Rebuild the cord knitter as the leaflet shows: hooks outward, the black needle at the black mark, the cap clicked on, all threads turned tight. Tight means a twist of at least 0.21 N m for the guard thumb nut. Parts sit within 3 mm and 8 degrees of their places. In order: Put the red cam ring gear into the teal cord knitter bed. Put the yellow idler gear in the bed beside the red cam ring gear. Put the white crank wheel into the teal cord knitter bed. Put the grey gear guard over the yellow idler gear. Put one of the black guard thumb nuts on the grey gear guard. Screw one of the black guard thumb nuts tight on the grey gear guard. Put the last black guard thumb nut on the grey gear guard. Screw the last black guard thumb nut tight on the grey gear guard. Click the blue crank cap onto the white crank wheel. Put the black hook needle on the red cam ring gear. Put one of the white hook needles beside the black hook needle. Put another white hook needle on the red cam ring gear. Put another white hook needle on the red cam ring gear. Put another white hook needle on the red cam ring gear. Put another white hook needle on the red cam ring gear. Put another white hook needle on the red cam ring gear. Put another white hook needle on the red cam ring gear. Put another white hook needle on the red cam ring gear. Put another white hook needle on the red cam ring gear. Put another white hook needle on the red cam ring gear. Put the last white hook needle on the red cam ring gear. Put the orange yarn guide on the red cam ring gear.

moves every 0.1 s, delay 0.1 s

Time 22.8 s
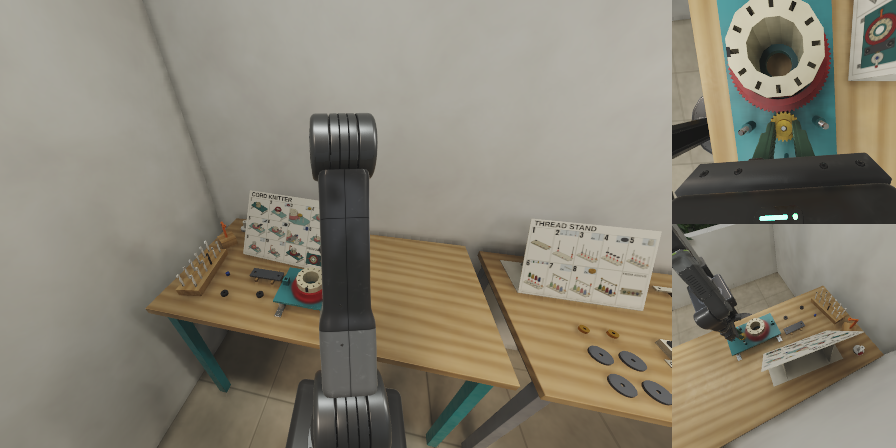C535 R500667385476597504520500598023e502528340

hold
R500500499501500500510
R500500499501500500509
hold
hold
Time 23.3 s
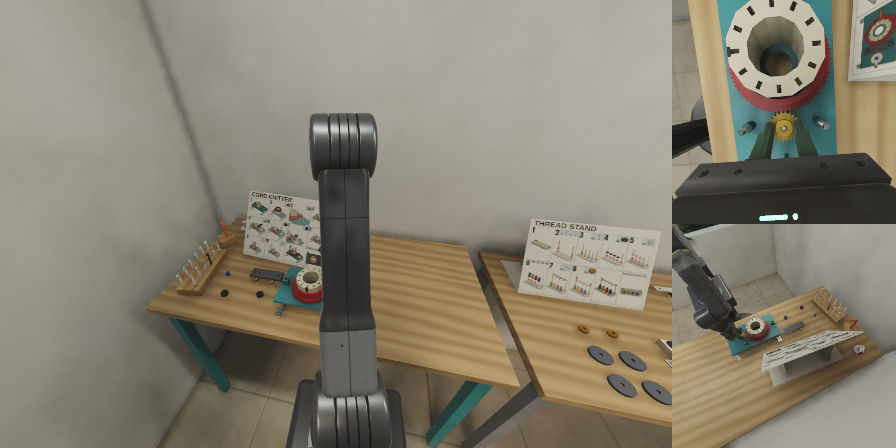C535 R500667385476597505520500598033e502527340

R500493499
R500482499500500499500
R500469499499500498506
R501458499499500497500
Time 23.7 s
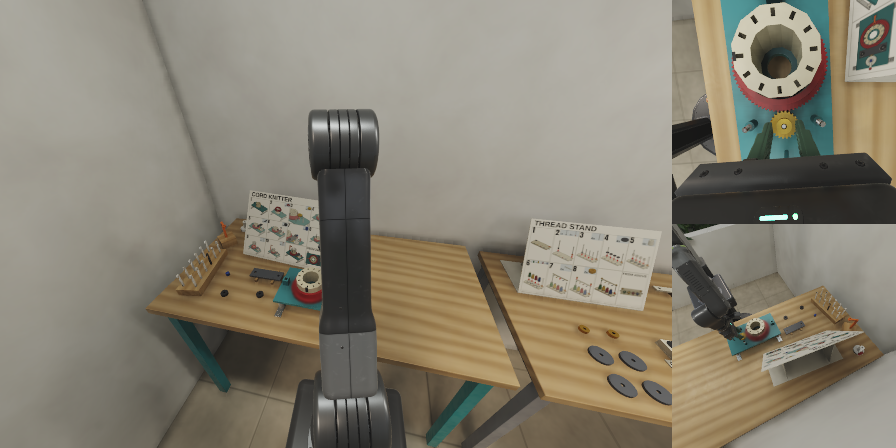C535 R500662385477597505520500598032e502526337

R502451499499500495500
R502449499499500494500
R501448499499500493500
R502448499499500493500
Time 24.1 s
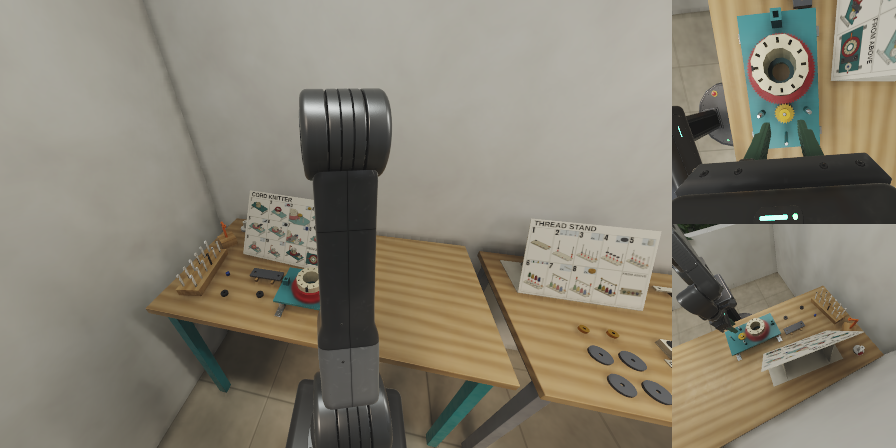C535 R501641385484599503520500598038e501518320

R502448499498500493500
R502449499498500493500
R501450499498500493500
R501453499499500494500
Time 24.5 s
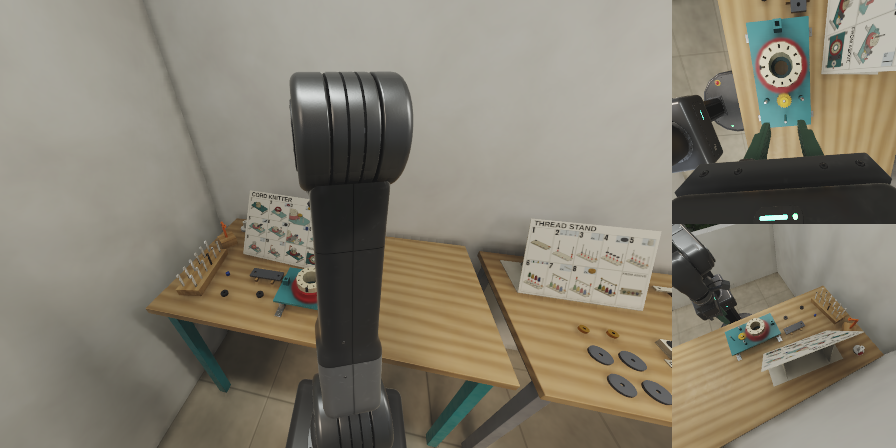C535 R501619385495600501520500598038e502514306

R501461499499499496500
R501471500499499498500
R501483500499500499500
R500493500
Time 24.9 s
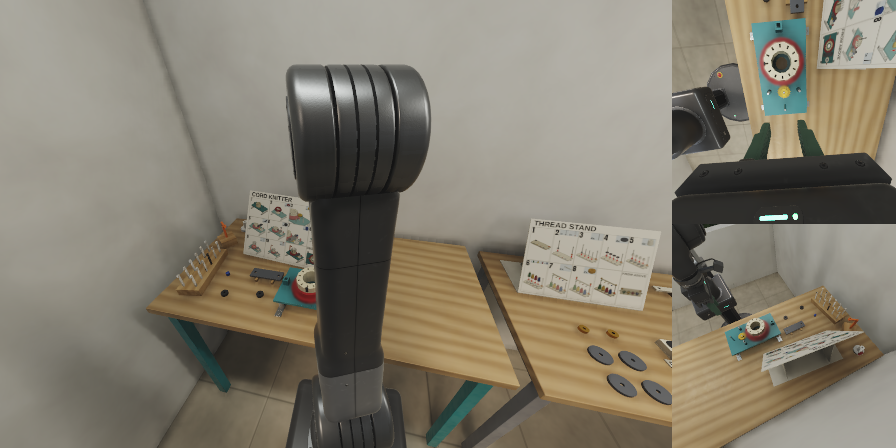C535 R502604385500600500519500598038e503513299

hold
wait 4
R501500500
hold
hold
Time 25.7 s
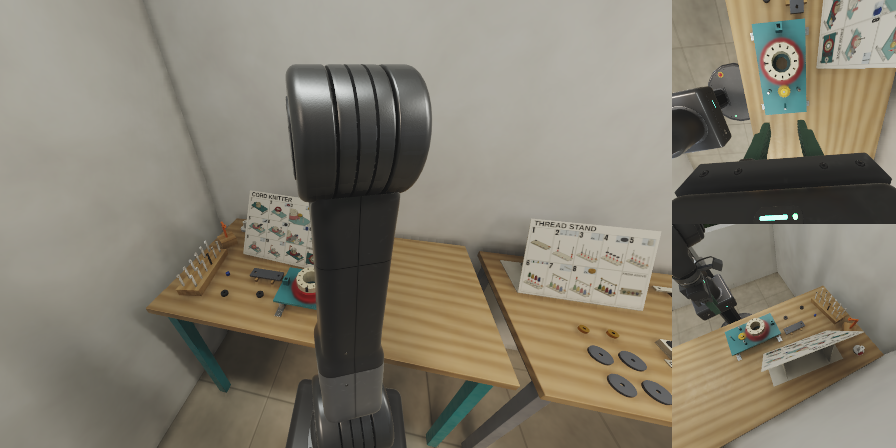C535 R502603385500600500520500598038e503513298

R500500499
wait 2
B501504500
B502512500
B503521500
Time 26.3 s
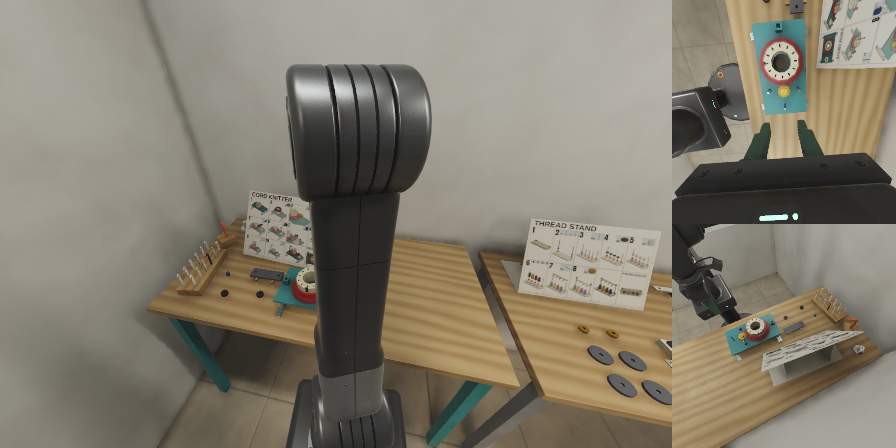C535 R502603385500600500520500598038e502513299

B505530500
B506538500
B508545500
B509551499
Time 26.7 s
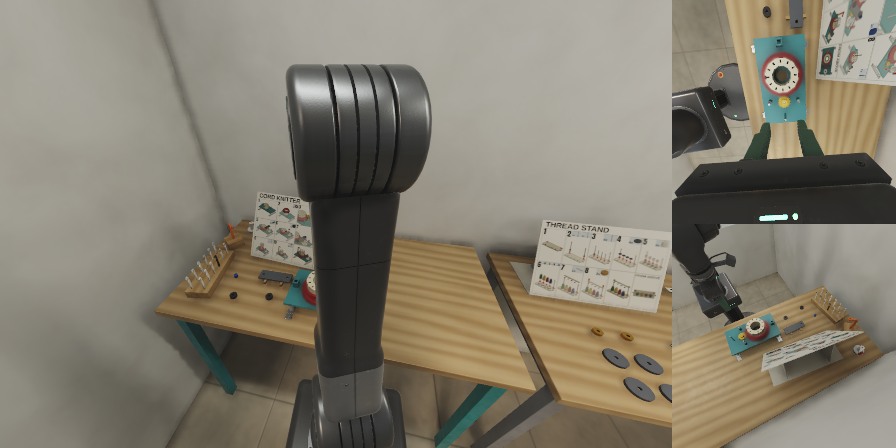C535 R502603385500600500520500598038e502513298

B510557499
B510562500
B511566500
B511568500
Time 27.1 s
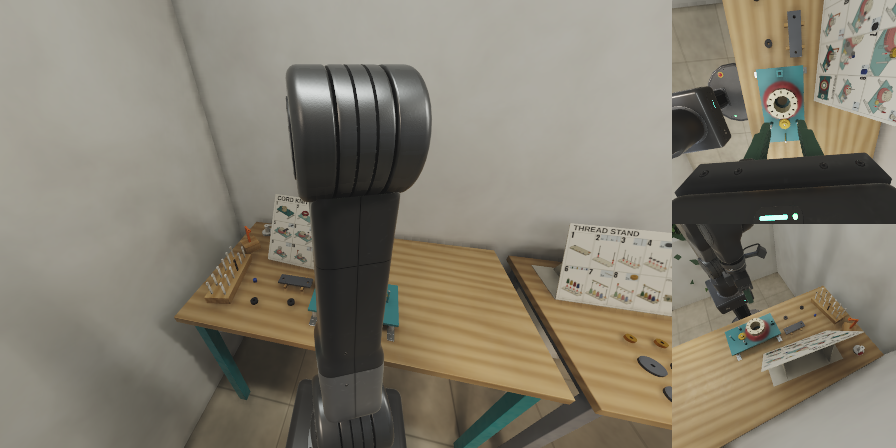C535 R502603385500600500520500598038e502513298

B512570500
B512571500
B512570499
B512568499
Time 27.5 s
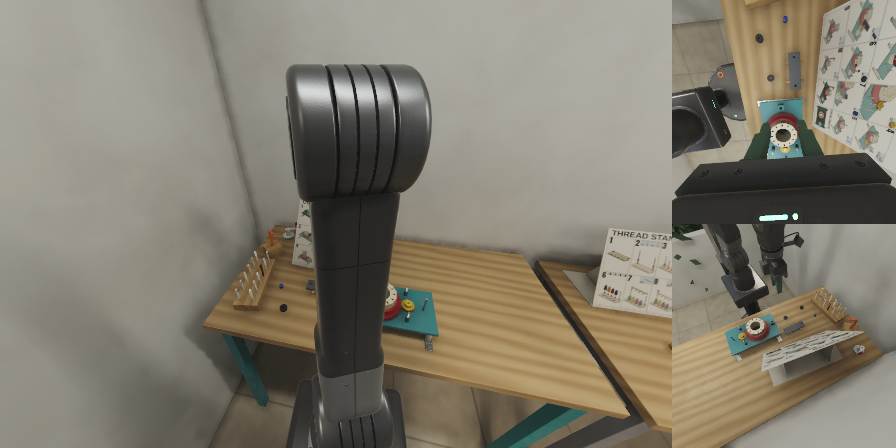C535 R502603385500600500520500598038e503513298

B511566500
B510562500
B509557500
B509552500
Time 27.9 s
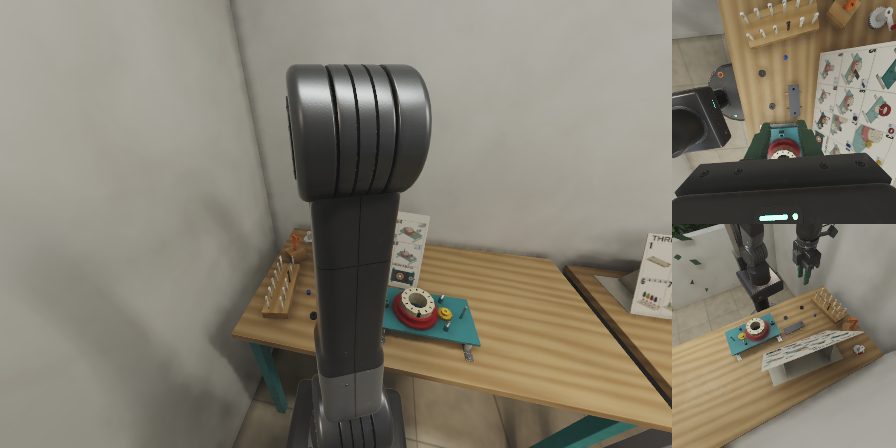C535 R502603385500600500520500598038e503513298

B508545500
B507538499
B505530499
B503521500
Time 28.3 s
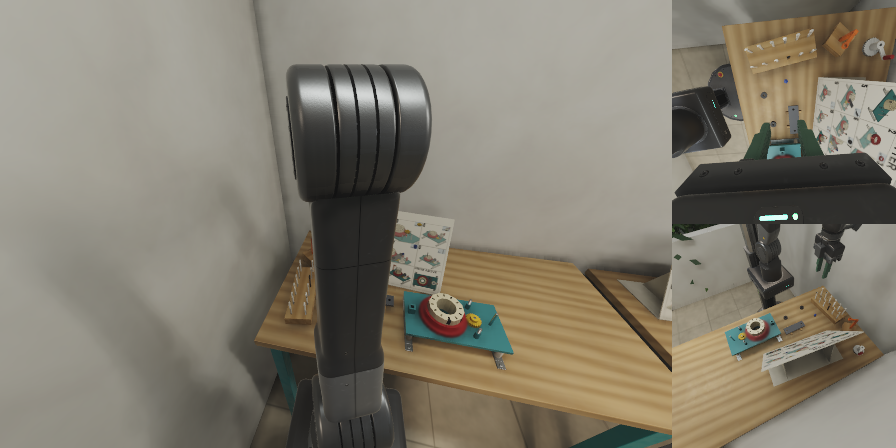C535 R502603385500600500520500598038e503513298

B502512500
hold
hold
hold
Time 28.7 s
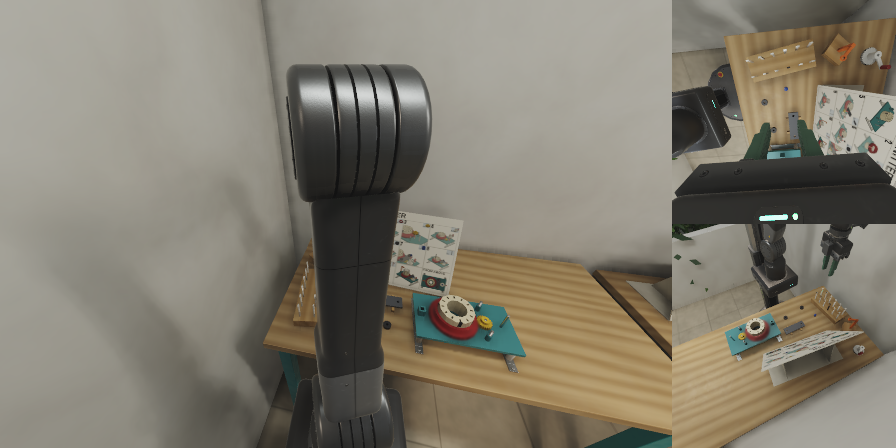C535 R502603385500600500520500598038e503513298

hold
R499499510500499500500
R498500522500498500500
R497507534500496500500
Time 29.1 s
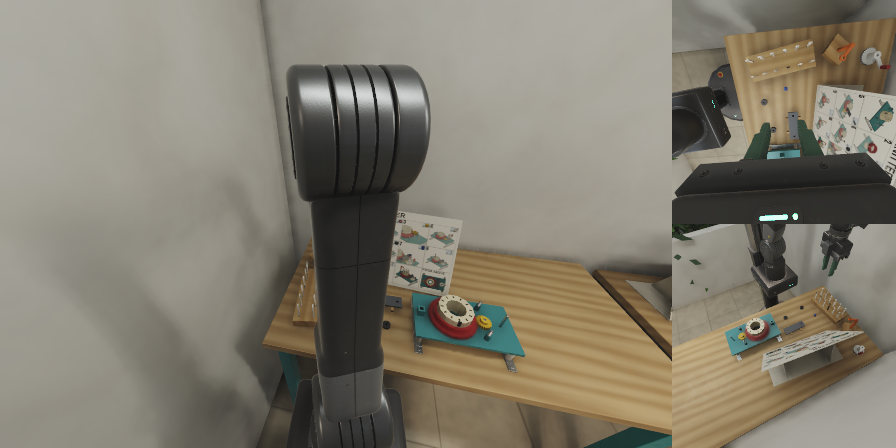C535 R502603387500600500519500598038e502513300

R496515542500495500500
R496520546500494500500
R496523547500493500500
R496524546501493500500
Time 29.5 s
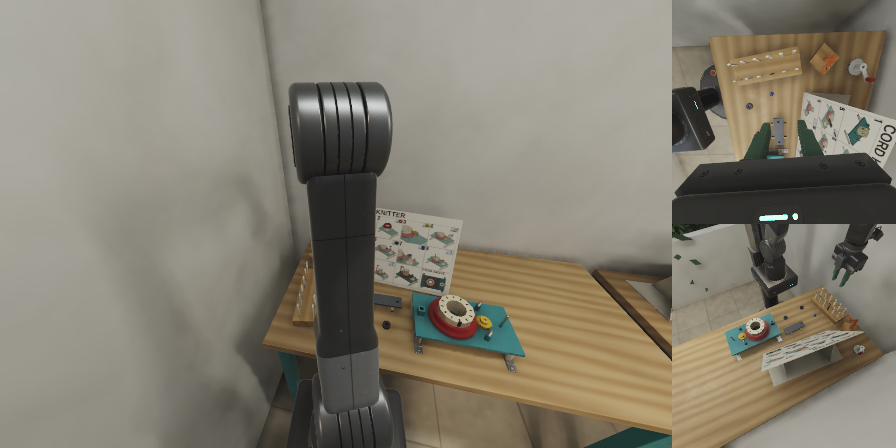C535 R500608403500600499512501599038e499517317

R496524545501493500500
R496524545501492500500
R496524545501491500500
R496524545501491500500
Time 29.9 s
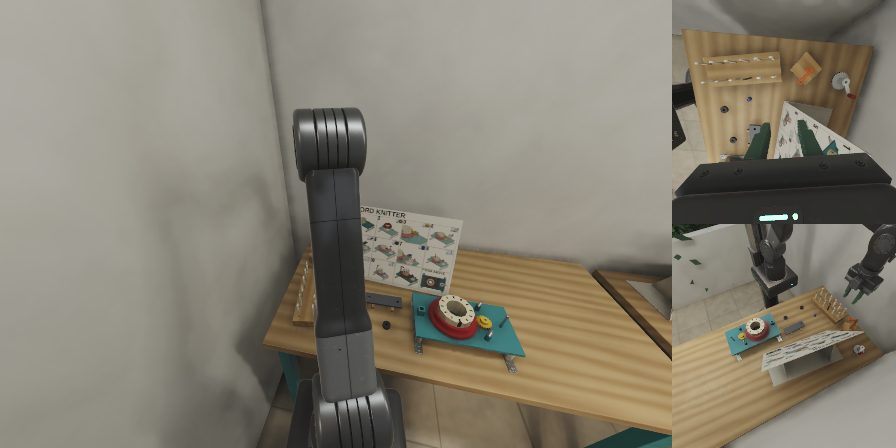C535 R498619423500600499501501600038e496527337

R496524545501492500500
R496525545501492500500
R496526544501492500500
R497528542501493500500
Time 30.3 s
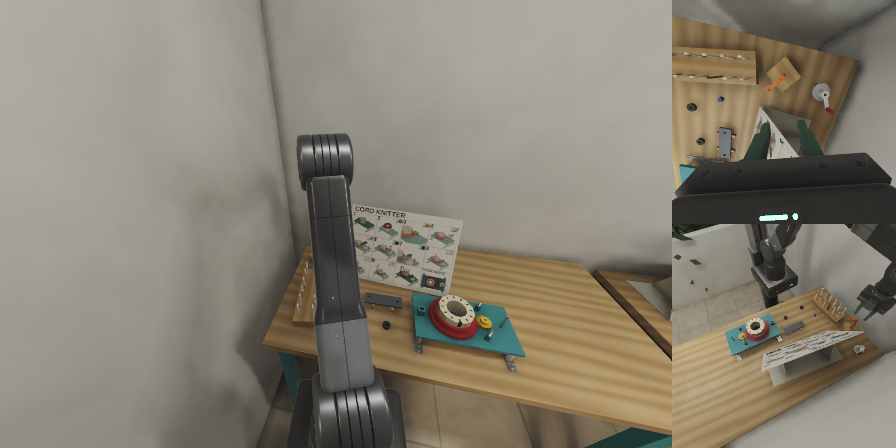C535 R496630443500600499488501599038e494540356

R497530541501493501500
R497534538501494501500
R497537534500495500500
R497539528500496500500
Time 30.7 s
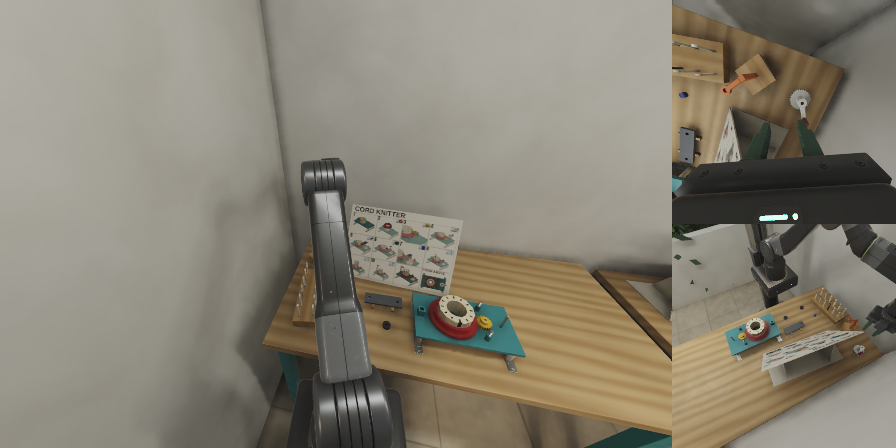C535 R495643461500600500478500598038e492559371

R498539520501497500500
R499531511
R500521504501499500500
R500510500
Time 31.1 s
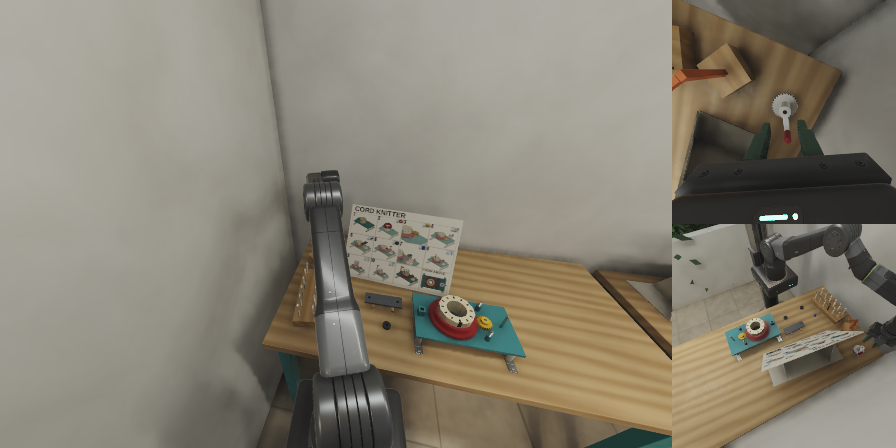C535 R494659470500600499474501597038e491575380

hold
hold
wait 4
R501499498
hold
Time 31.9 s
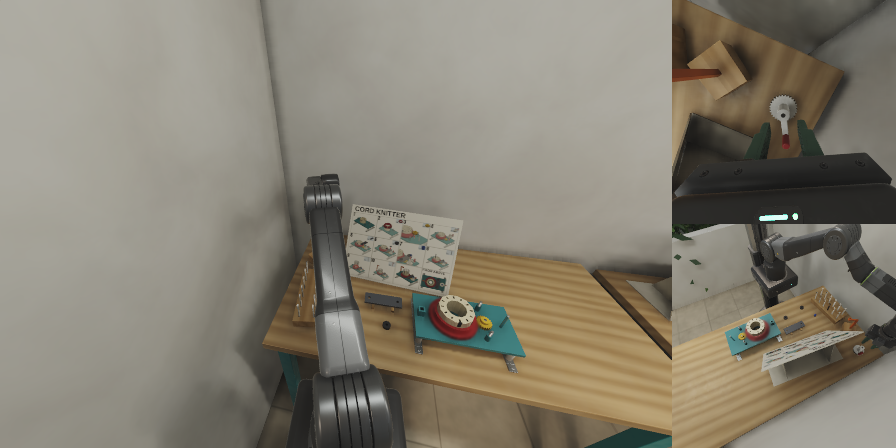C535 R494662470500600500473500596038e491577381

hold
hold
R500514499500499500500
R500529499500498500500
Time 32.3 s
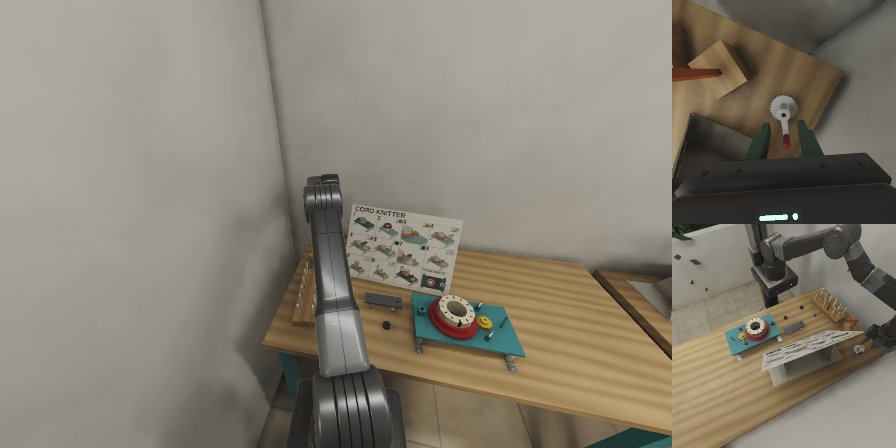C535 R494662470500600500473500596038e491577381

R500534498
R500526499
R501519499
R501513499
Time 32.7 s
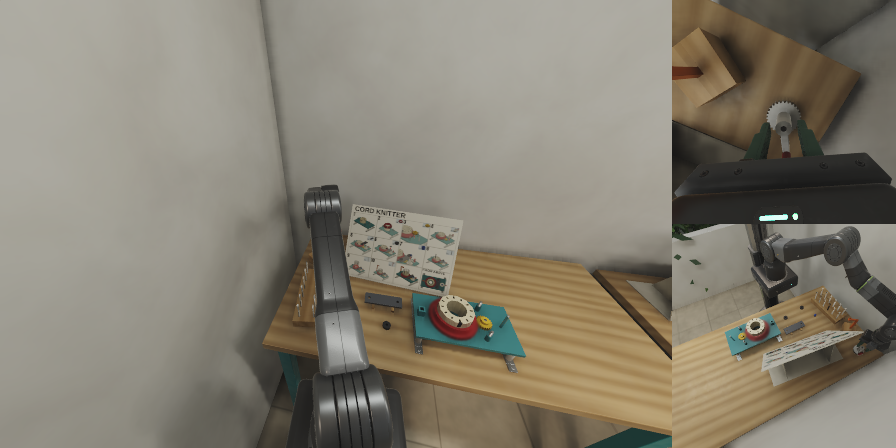C535 R494675470500600500472501596038e490582383

R501509499
R500504499
R500501499
hold
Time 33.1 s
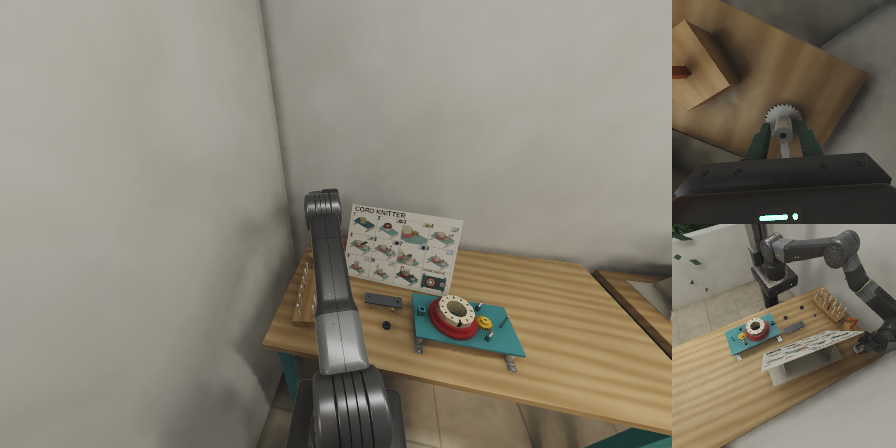C535 R494679470500600500472500596038e490585384

R501499499501500500462
hold
hold
R500499499
hold
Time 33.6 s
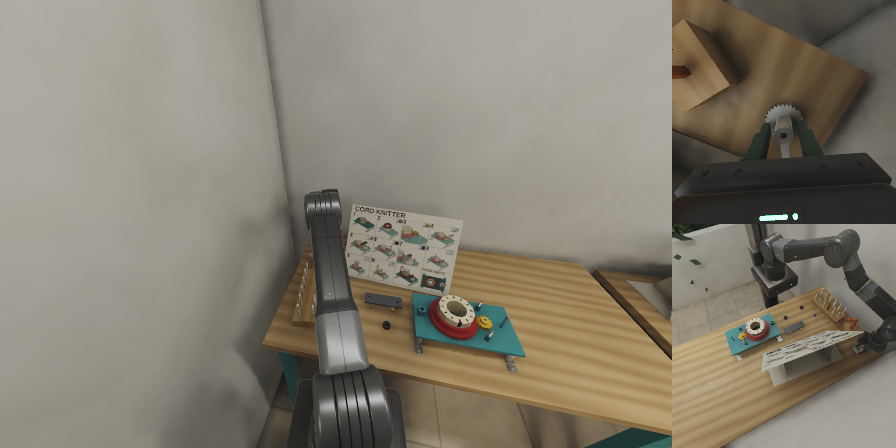C535 R494679470500600500472500596034e490584384

hold
hold
hold
R500486499
R500471498
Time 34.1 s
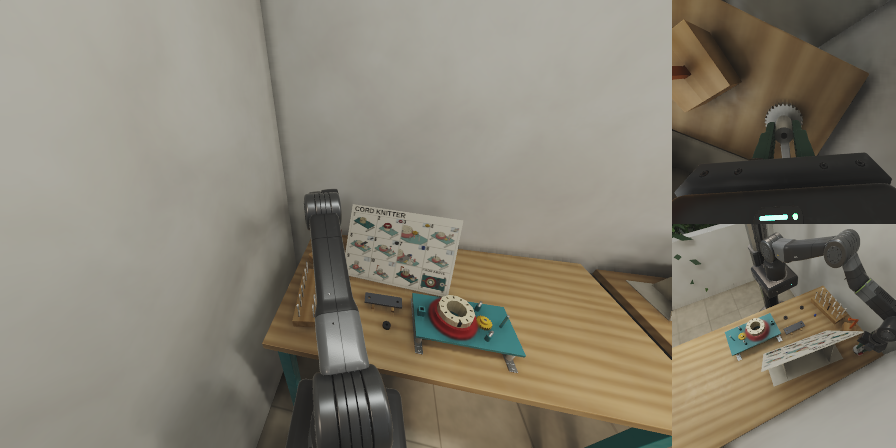C535 R494679470500600500472500596023e490584384

R501455494
R501448490499501500500
R501445484499502500500
R501448477
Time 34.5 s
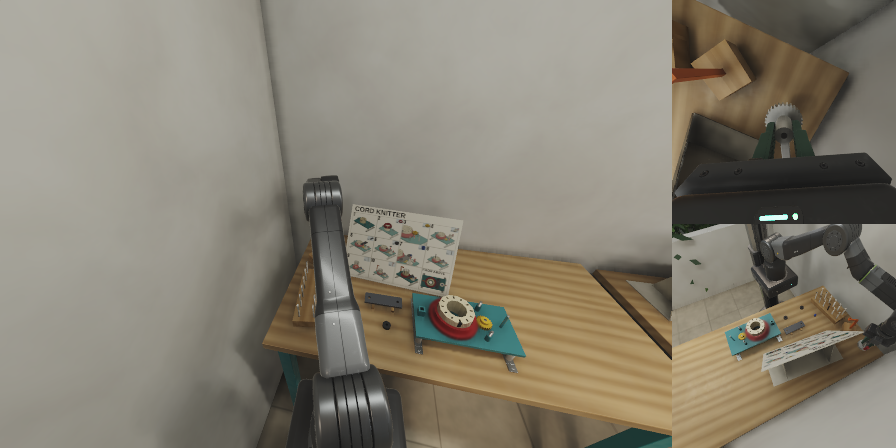C535 R494660467500600500473500596023e491574380

R502453467500502500500
R502460459500502500500
R502471451500503500500
R503482446500503500500
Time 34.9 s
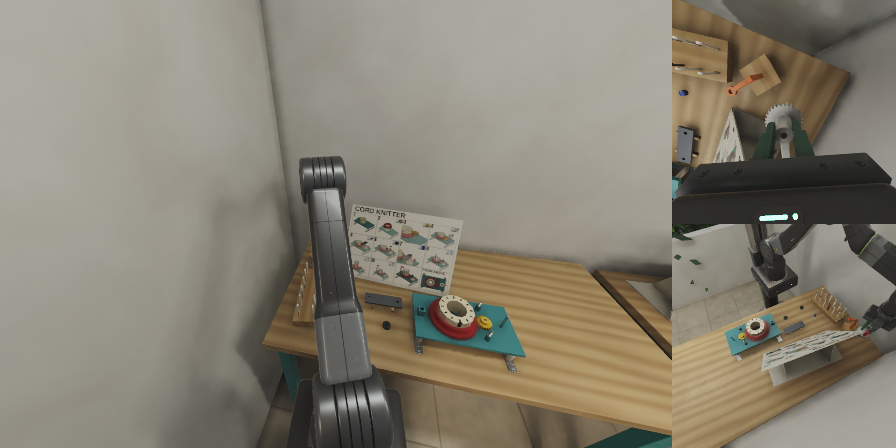C535 R494642453500600501476499597023e492553367

R504491443499503500500
R506496442499504500500
R510500443499504500500
R515500444500504500500
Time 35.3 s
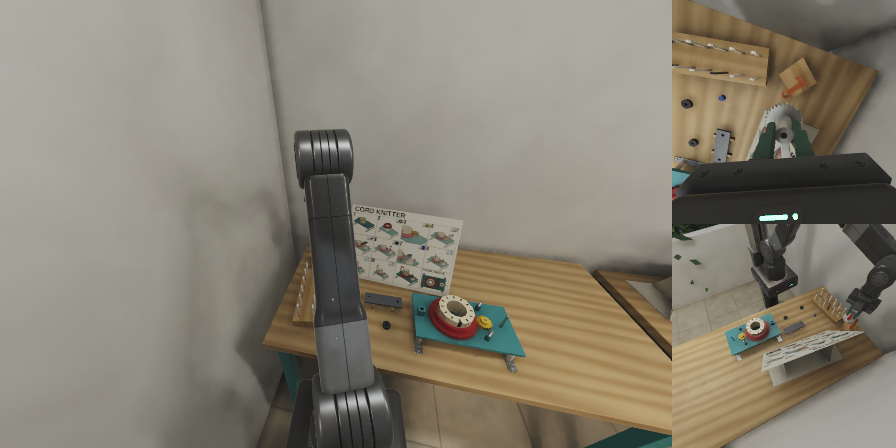C535 R496638429500600501481499598023e494536350

R522500447500504500500
R528500450499504500500
R535501455499504500500
R540501459499505500500
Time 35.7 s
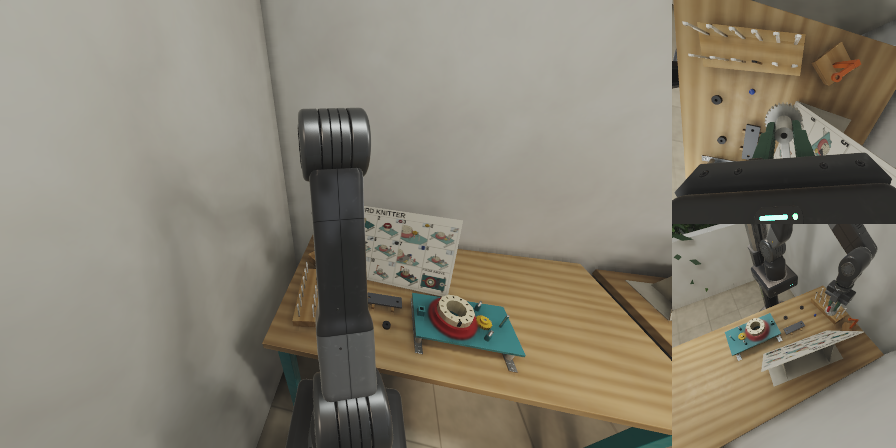C535 R506639408500600500487500599023e498525335

R545501464500505500500
R548500469500504499500
R551500473500504499500
R552500476500505499500
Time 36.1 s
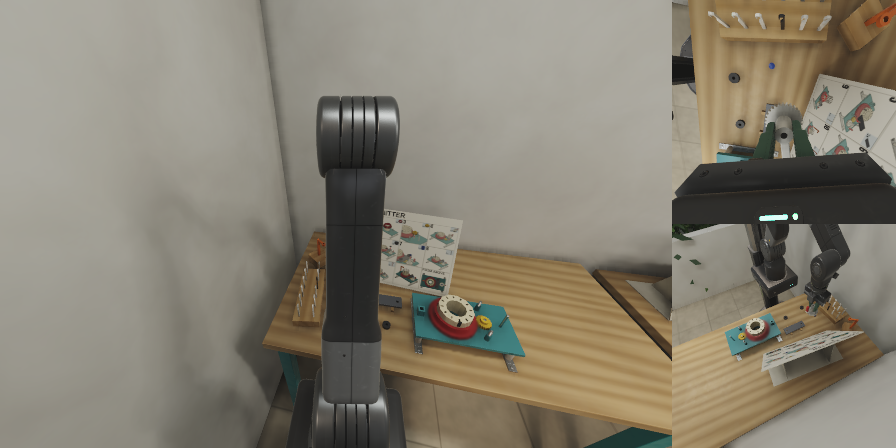C535 R526640394500600500493500600023e506521326

R553501477499505500500
R553501478499504499500
R554501479500504499500
R553500478500505499500
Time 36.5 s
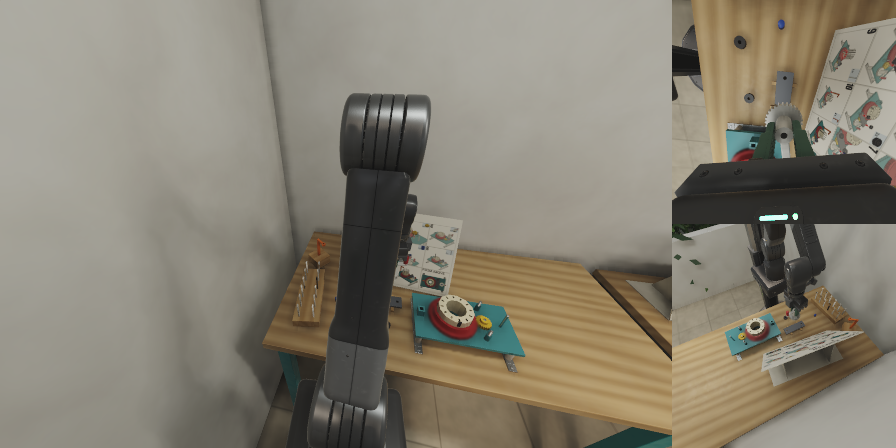C535 R548640384500600500500500600023e514520323

R553500478500505499500
R553501478500504499500
R554501479500504500500
R554501479500504500500
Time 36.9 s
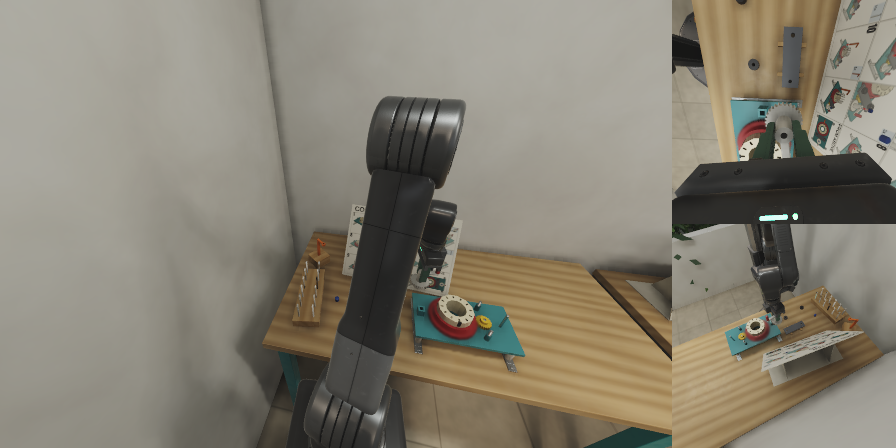C535 R571641375500600500507500600023e524521322

R553500479499504499500
R553500478499504499500
R553501479500503499500
R553502478500503499500
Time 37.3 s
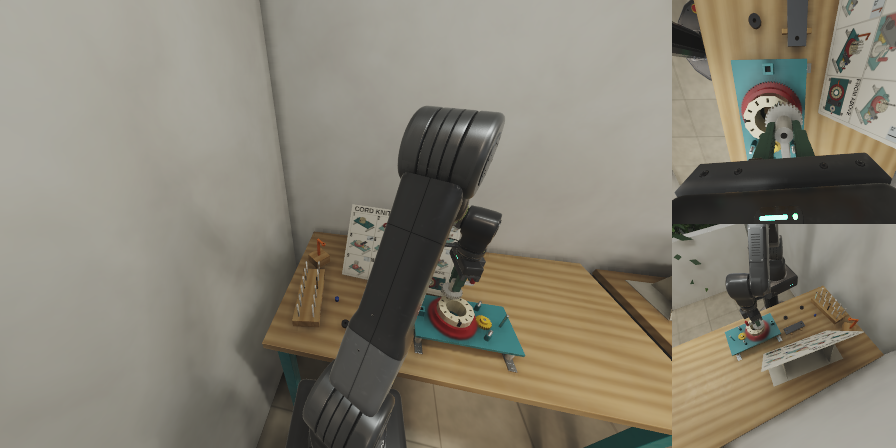C535 R593641366499600500513500599023e535523322

R553502479500503499500
R552502479500503499500
R550505479500503499500
R545507480
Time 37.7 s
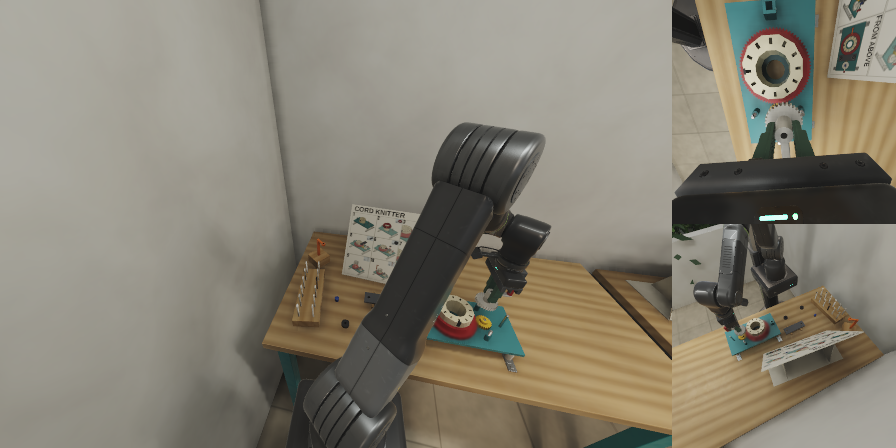C535 R613643358500600500517500599023e548529322

R533510486500502500500
R521510491
R509506496
hold
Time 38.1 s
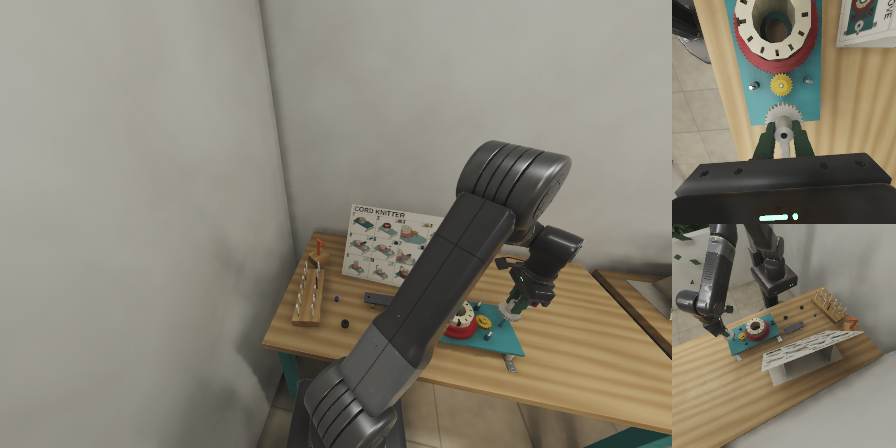C535 R629647352499600500519500598023e559534322

R499499500500500499500
hold
hold
R498500499500500499500
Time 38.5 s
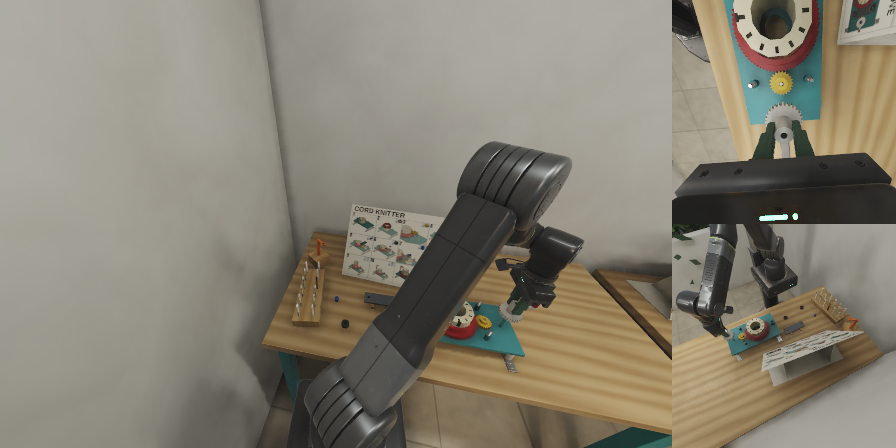C535 R629648352500600500519500598023e559535322

R497502499
R497504499500500499500
R498506499
R499510499
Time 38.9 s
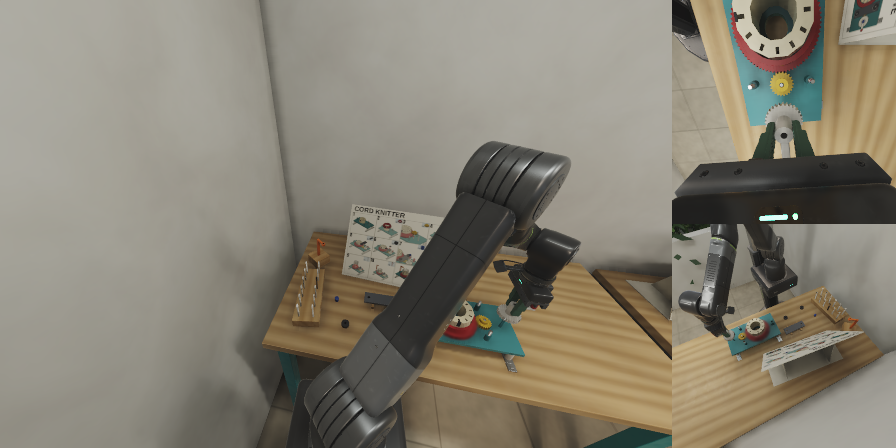C535 R629649352501600500520500598023e559535323

R499513499
R499515499
R499515500
R499515500
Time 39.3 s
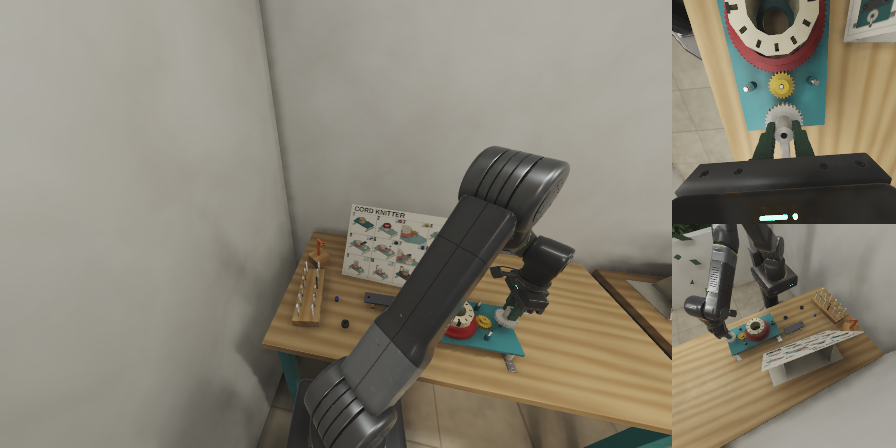C535 R629655352501600500519500598023e561537324

R499515499
R499515499
R499514499
R499510499
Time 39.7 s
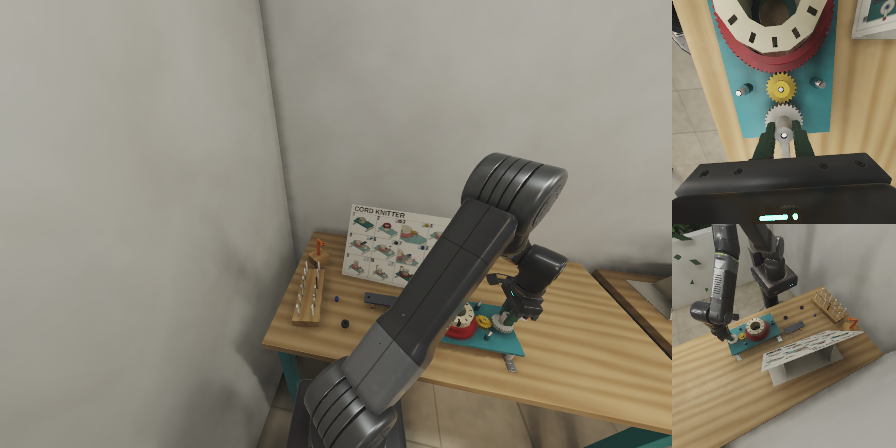C535 R629662352501600500519500598023e564540326

R499505499
hold
hold
R499500500500500499511
hold
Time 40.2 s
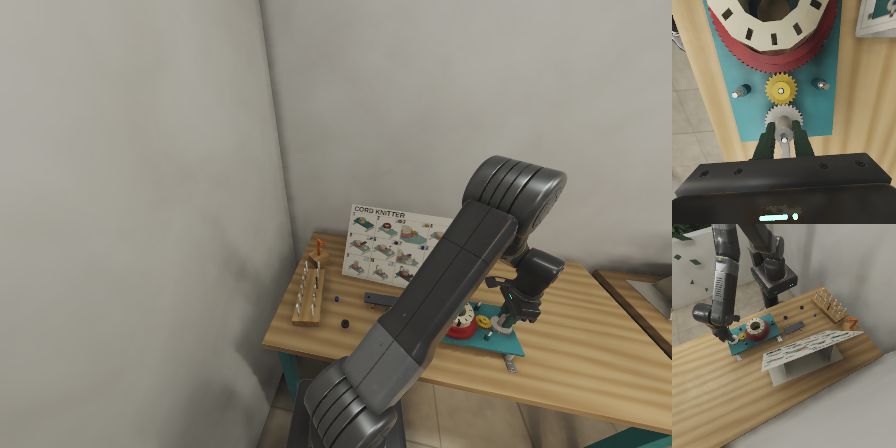C535 R629664352501600500519500598023e565541327

hold
R499500499500500500500
hold
hold
R499493500
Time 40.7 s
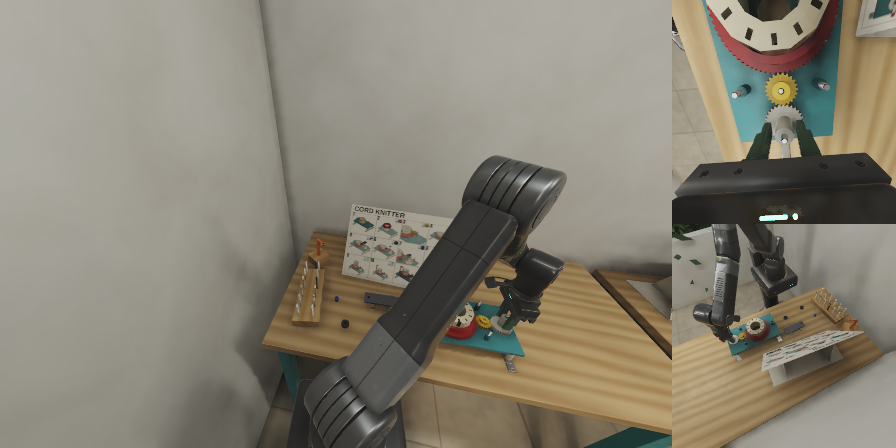C535 R629664352502600500519500598034e565541327

R499482500
R499471500
R499466499
R494465501500500500524
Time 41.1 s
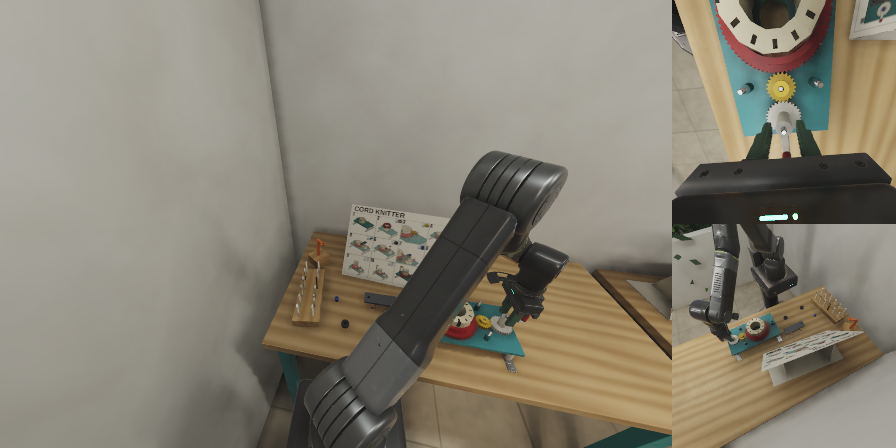C535 R629658352502600500519500598034e562538325

R484468504
R471476510
R458487514
R451497518
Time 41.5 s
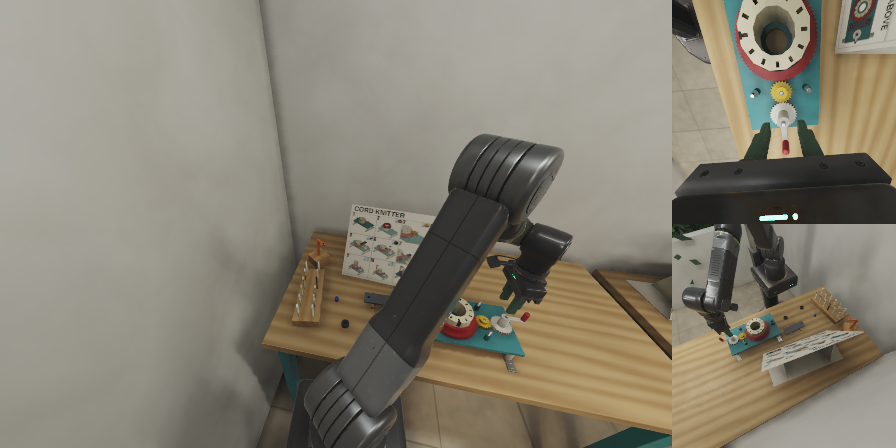C535 R622645354502600500519500598049e554531322

R448503518
R448506518500500501500
R449508518
R449510518
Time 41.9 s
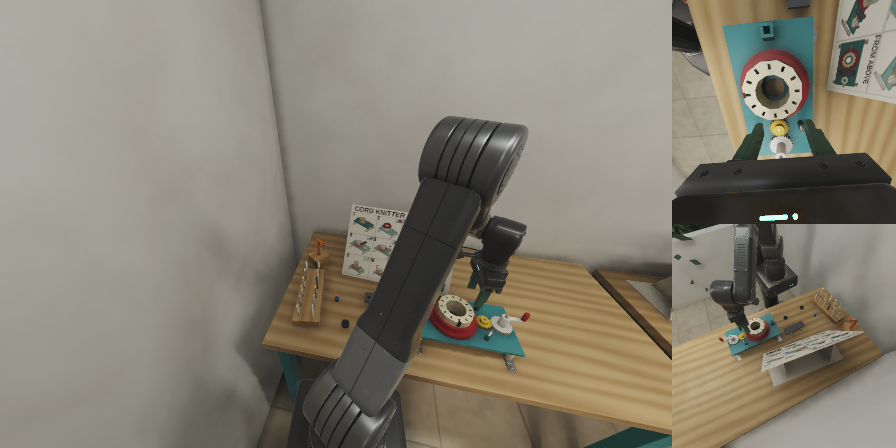C535 R602645362502600500519500598058e542526323

R449510518
R448509518
R449509518
R449510518
